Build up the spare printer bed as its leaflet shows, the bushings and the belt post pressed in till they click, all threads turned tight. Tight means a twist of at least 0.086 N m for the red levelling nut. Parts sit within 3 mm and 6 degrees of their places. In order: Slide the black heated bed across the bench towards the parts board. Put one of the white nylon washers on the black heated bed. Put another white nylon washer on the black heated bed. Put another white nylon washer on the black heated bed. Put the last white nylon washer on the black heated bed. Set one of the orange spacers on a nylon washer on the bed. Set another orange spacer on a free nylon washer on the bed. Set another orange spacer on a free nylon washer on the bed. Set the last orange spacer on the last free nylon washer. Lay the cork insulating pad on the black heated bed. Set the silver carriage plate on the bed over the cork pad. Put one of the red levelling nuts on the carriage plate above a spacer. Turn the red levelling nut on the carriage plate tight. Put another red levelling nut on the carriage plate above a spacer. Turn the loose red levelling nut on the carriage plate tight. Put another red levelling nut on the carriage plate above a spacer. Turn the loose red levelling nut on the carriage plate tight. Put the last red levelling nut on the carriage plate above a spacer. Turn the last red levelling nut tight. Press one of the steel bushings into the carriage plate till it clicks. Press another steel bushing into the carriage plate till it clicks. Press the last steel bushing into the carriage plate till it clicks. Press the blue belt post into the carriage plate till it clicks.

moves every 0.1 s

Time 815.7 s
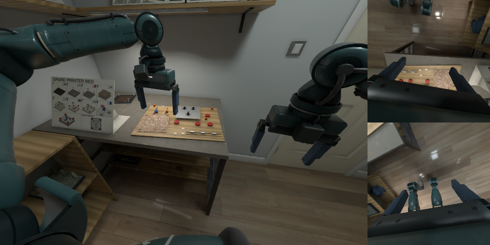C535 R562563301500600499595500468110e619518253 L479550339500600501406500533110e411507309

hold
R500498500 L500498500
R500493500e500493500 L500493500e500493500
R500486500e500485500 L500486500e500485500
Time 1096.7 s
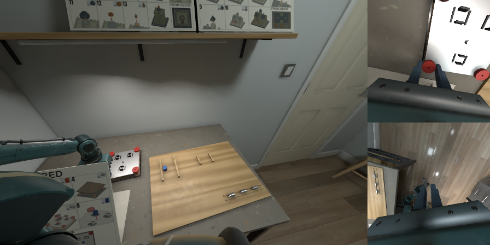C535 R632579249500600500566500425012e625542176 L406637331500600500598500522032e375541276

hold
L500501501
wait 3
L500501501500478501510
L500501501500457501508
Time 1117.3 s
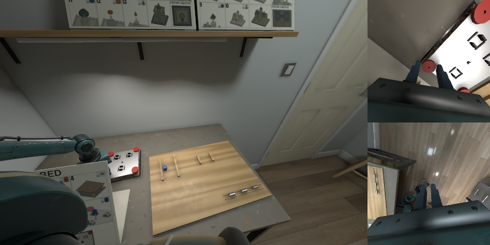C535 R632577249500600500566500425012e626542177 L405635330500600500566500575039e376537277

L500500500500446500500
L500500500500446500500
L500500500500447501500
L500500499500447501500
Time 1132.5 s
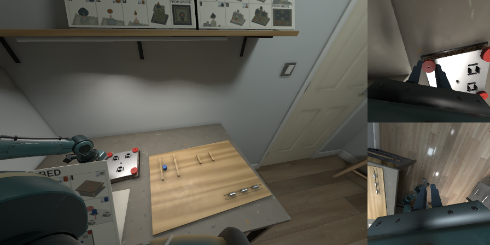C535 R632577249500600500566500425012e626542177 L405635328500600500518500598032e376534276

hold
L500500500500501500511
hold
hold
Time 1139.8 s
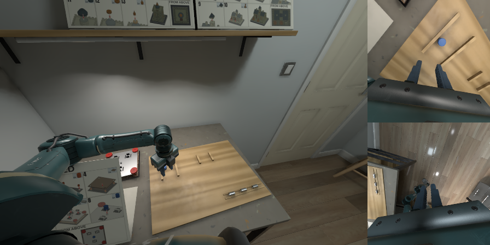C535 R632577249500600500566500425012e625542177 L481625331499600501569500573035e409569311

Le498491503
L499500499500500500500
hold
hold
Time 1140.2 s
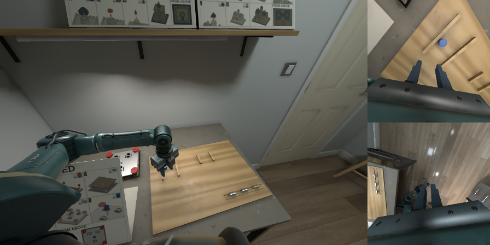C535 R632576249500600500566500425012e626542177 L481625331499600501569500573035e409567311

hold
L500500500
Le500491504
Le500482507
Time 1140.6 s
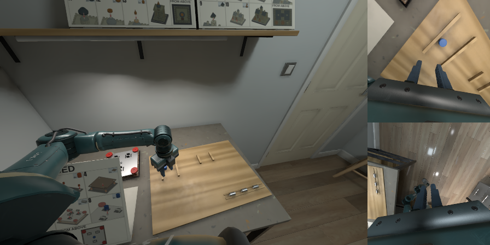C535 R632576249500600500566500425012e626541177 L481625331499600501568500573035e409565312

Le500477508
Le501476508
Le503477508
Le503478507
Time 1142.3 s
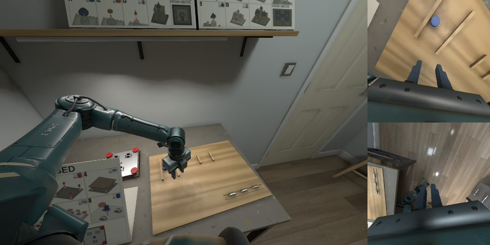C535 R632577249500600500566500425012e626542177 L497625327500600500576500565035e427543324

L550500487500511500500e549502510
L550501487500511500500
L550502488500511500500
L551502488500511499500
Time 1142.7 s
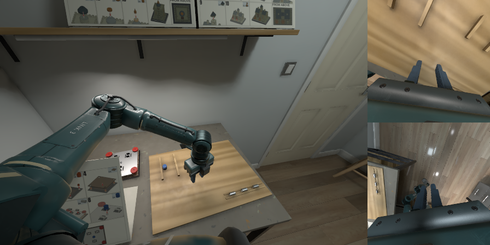C535 R632576249500600500566500425012e626542177 L515624322499600500585501553035e448544327

L550503487500511499500
L550504487500511499500e550507492
L550505487500511500500e548505489
L546506489501510499500
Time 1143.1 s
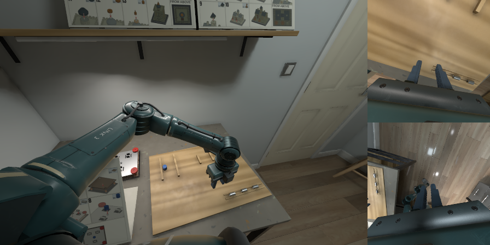C535 R632576249500600500566500425012e626542177 L537626317500600500592501539035e469548324

L541507490500509499500
L530505493500507499500
L520504495500505500500
L510502498
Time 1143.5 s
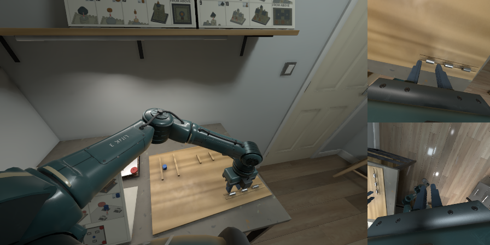C535 R632576249500600500566500425012e626542177 L553629313500600500596501526035e482552319

hold
hold
hold
hold
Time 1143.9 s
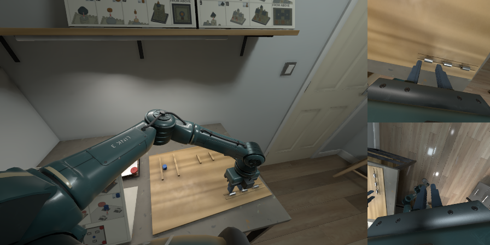C535 R632576249500600500566500425012e626542177 L554629313500600500597500526035e482552318

hold
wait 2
L500512500
L500523499
L499525498
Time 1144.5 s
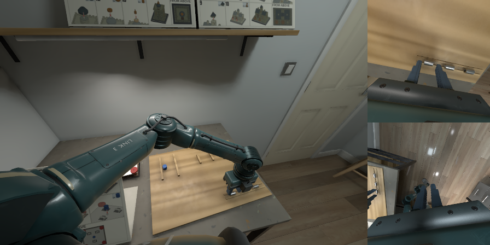C535 R632576249500600500566500425012e626542177 L554635313499600500597501526035e483555318

L500518500
L500510500
hold
hold
L500500500
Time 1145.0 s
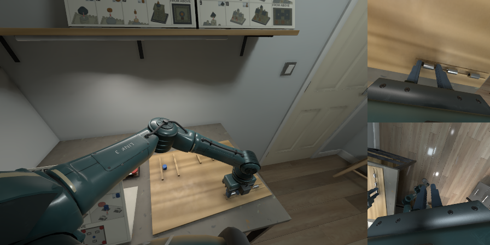C535 R632576249500600500566500425012e626542177 L554638313500600500597500526035e483558317

L500500500500500499479
hold
hold
hold
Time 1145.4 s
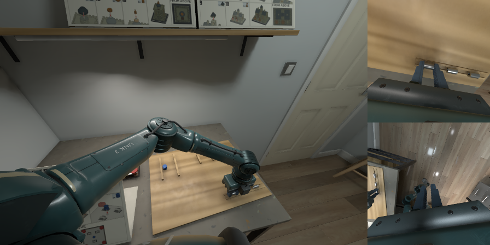C535 R632576249500600500566500425012e626542177 L554638312501600500597500526023e483558317

hold
hold
L498485501e497487504
L494471502
L478472508
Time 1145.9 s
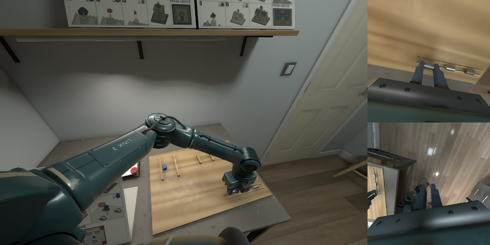C535 R632576249500600500566500425012e626542177 L553633313501600500597499526023e481553319

L459482513
L448490517
L446495516e450488514
L445497516500500501500
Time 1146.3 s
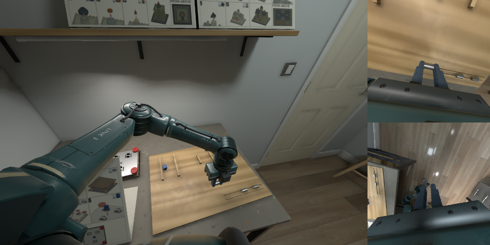C535 R632576249500600500566500425012e626542177 L533627319501600500597499526023e462548326

L445497515
L445498515
L445499515e449491498
L444499514
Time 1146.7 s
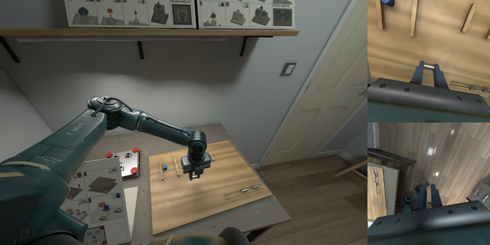C535 R632576249500600500566500425012e626542177 L510626325501600500597499526023e439544327

L444498514
L444499514
L445499514
L444500513e453495479
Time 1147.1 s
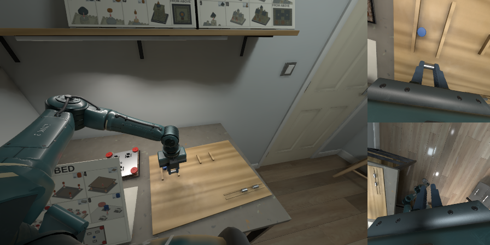C535 R632576249500600500566500425012e626542177 L486626331501600500597499526023e417542320

L444500512e455494476
L445500511e457496473
L443501511500499500500e460498471
L444502511
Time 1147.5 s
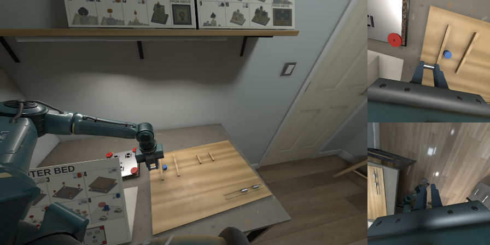C535 R632576249500600500566500425012e626542177 L462626336501600500596499526023e398541309

L444502511
L444503510
L445504509
L447505509
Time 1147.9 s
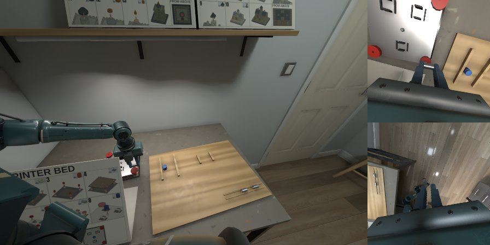C535 R632576249500600500566500425012e626542177 L438627340501600500596499527023e386541295

L451506508
L463505506
L476503504
L488501502
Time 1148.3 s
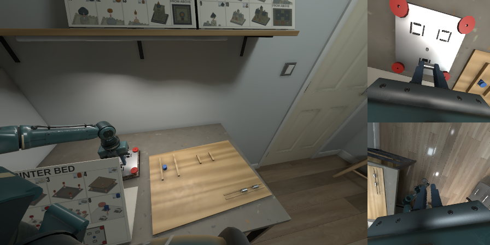C535 R632576249500600500566500425012e626542177 L423629343501600500596499527023e381542288

hold
hold
hold
hold
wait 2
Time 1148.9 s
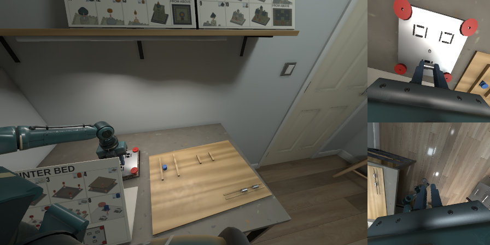C535 R632576249500600500566500425012e626542177 L421629343500600501596500527023e381542287

L500504495
L499508490500499500500
L499510492
L500509497
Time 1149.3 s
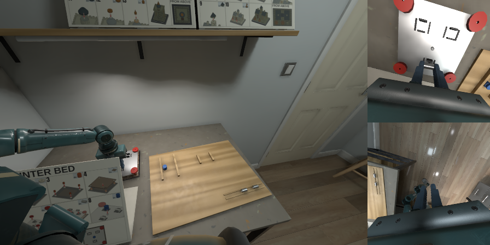C535 R632576249500600500566500425012e626542177 L420632340500600501596499528023e380543287

L500508500
L500508500
hold
L500505500
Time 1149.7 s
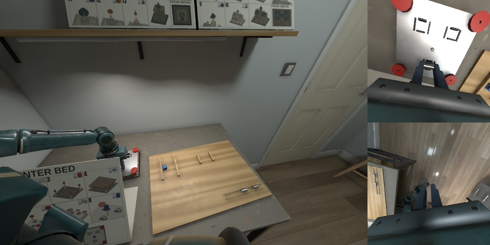C535 R632577249500600500566500425012e626542177 L420634341500600501596499528023e380543288

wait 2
L499504499
L499502499
L498502499499500501500
hold
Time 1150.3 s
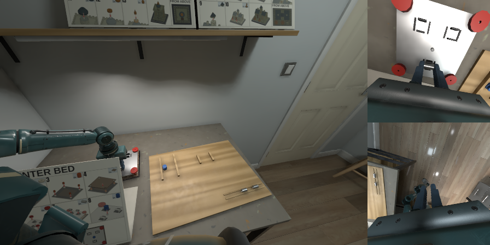C535 R632576249500600500566500425012e626542177 L420634340501600501596499528023e380543287

hold
hold
L500502500
L501503500
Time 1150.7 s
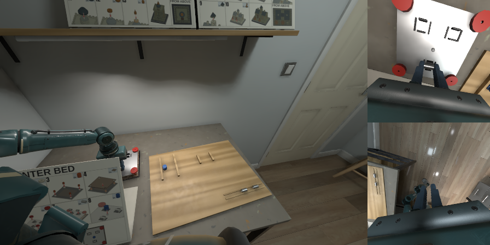C535 R632576249500600500566500425012e626542177 L420634340500600500596500528023e381543288

hold
hold
L501505500
L500508500
L500512500
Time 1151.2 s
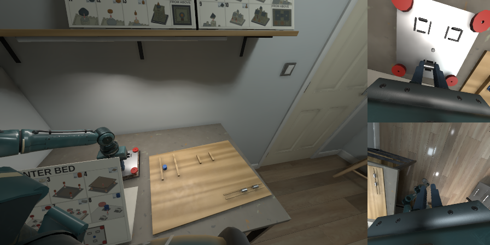C535 R632577249500600500566500425012e625542177 L420635341500600500596500528023e381543289

L500514500
L500515500
hold
hold
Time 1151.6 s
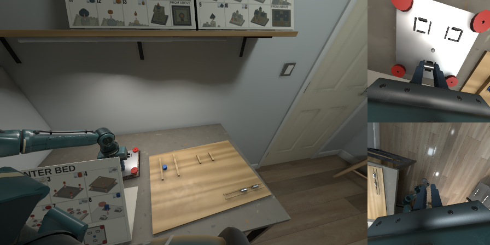C535 R632577249500600500566500425012e625542178 L420635341500600501596500528023e381543289

L500509499
L500504499
L500501499
L500499499
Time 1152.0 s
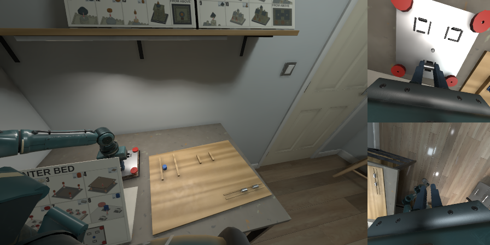C535 R632576249500600500566500425012e626542177 L420635340500600500596500528023e381543288

hold
hold
L501500500500500500510
L501500500500500500507
hold
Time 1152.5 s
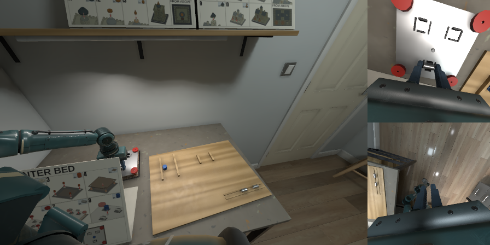C535 R632576249500600500566500425012e626542177 L420635340500600501596500528030e381543288

hold
hold
hold
L505488500500500500505
L514477499499499500500
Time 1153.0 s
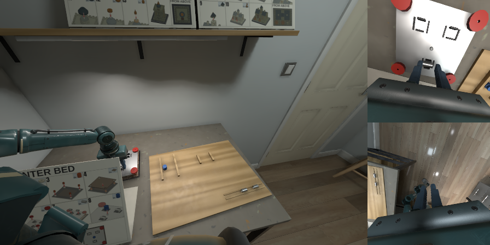C535 R632576249500600500566500425012e626542177 L422632340500600500596500528035e381543287

L531480498500498500500e506495511
L548490497500497500500e514495525
L556497497500497500500e522496533
L557498496499496500500e527498535
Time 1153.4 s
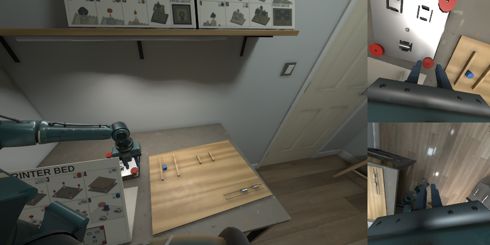C535 R632576249500600500566500425012e626542177 L442627339500600500595500532035e386541296

L557497496500496500500e531498535
L557497496500497500500
L558498496500497500500
L557498496500496499500
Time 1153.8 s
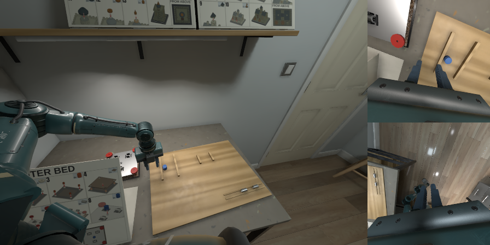C535 R632576249500600500566500425012e626542177 L466626337499600500593501537035e400541311

L557498496500496499500e543502528
L557498497500497500500e547501526
L557499497500497500500e550502523
L557500496500496499500e551503519
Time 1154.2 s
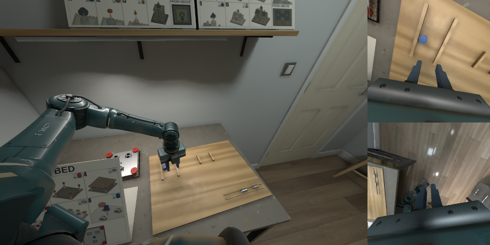C535 R632576249500600500566500425012e626541177 L491626336500600500591501542035e420542322

Re500500500 L556500496500496499500
L557500496500497500500
L558501497501497500500
L557503496501496499500
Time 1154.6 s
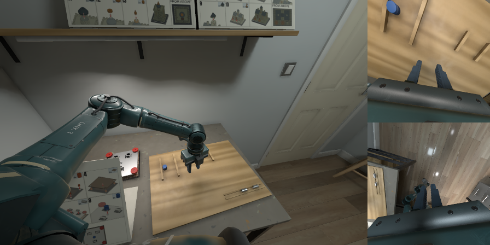C535 R632576249500600500566500425012e626541177 L515626334500600500588500547035e443544327

L554505496500496499500
L548507497500497500500
L536506498
L525504499501499499500
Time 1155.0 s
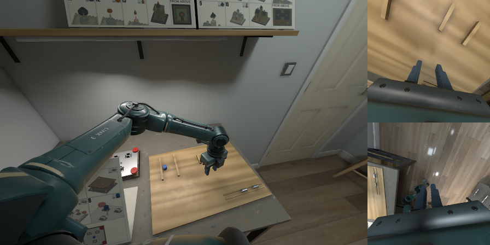C535 R632576249500600500566500425012e626541177 L532628333499600499587501550035e462549326

L511503500
hold
L500500500500500500500
hold
B500500499
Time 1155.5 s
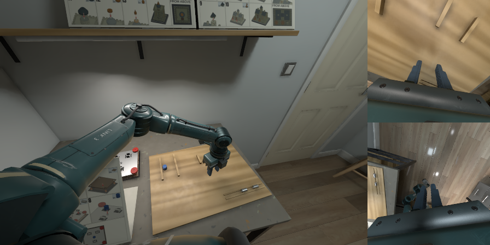C535 R632576249500600500566500425012e626541177 L535629333500600500586500550035e465550325

B500499490
B499496473
B499493455
B499491442
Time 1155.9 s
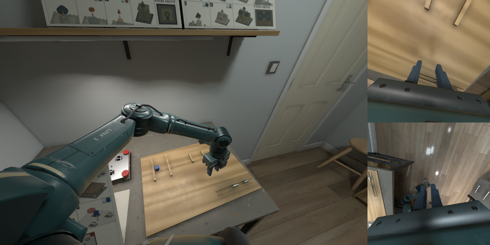C535 R632576249500600500566500425012e626541180 L535629333500600500586500550035e462550324

B499491438
B498492441
B499493452
B499495469
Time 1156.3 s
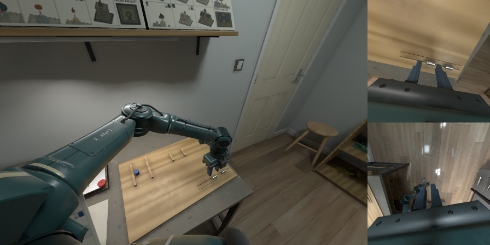C535 R632576249500600500566500425012e626542179 L535629333500600500586500550035e463550325

B500498487
hold
hold
hold
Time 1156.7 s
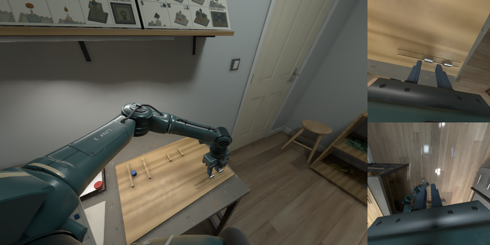C535 R632576249500600500566500425012e626541177 L535629333500600500586500550035e465550325

hold
hold
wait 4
L500512500
L499522500
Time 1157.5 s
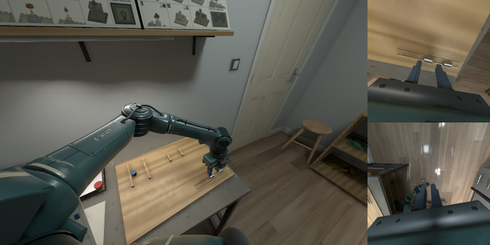C535 R632576249500600500566500425012e626541177 L535629333500600500586500550035e465551325

L499524500
L500519500
L500511499
hold
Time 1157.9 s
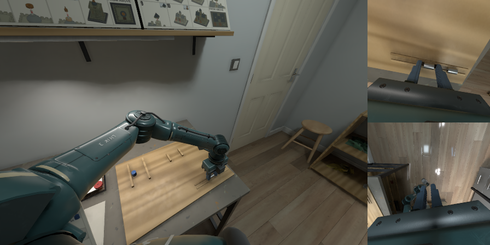C535 R632576249500600500566500425012e626541177 L535639333500600500586500550035e466556324

hold
L500500500500500500479
hold
hold
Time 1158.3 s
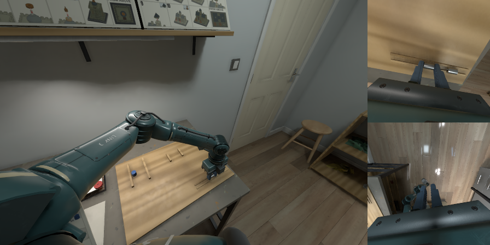C535 R632576249500600500566500425012e626541177 L535639333500600500586500550023e466556324

hold
hold
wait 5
L499485500
L495472500
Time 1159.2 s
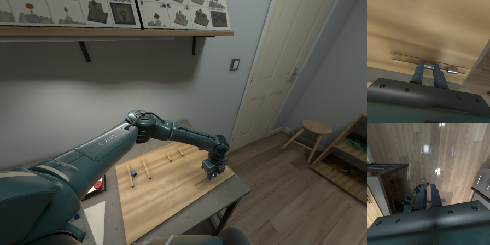C535 R632576249500600500566500425012e626541177 L535637333500600500586500550023e465554324

L478472501e475479508
L460483500e460482508
L449491500e451486506
L445496499
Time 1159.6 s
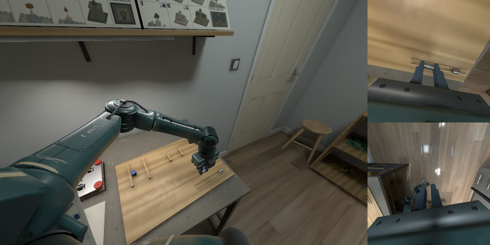C535 R632576249500600500566500425012e626541177 L521628333500600501586499550023e450546327

L445497499
L443498499
L444498499
L444499499500499500500e450491486
